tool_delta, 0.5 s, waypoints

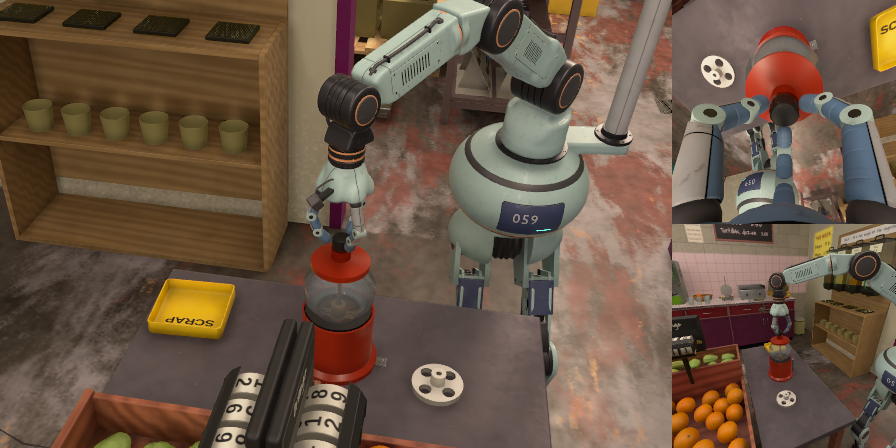R 37 742 1054, 0 100 0, -46 0 89, 36, tips 0 -26 146, 23 13 146, -23 14 147. Camera 1786, 2 56 83, 100 -3 0

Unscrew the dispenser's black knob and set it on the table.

R500500500500500622499t500500500i500500500m500500500
